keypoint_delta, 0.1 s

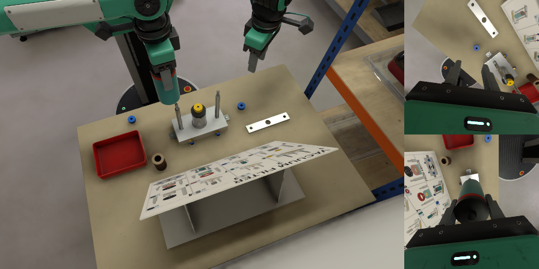R -104 461 395, -1 100 -1, -35 0 94, 57. L 137 531 497, 0 100 -1, -55 -1 -83, 44. Base. Camera 745, -3 89 45, 100 3 0

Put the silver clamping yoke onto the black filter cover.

R547502510499500509506501490 L534499518522501490477501509 B500500500
